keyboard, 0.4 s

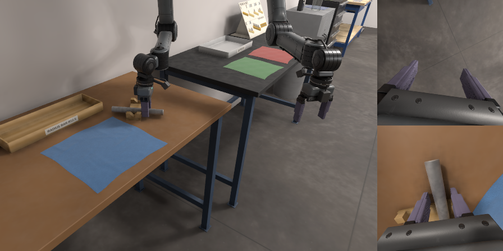R -154 588 1062, 0 100 0, -6 0 -100, 46. L 458 490 894, 0 100 0, 96 0 27, 94. Camera 1489, 2 52 85, 100 -4 0

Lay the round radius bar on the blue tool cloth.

R> f1 x45
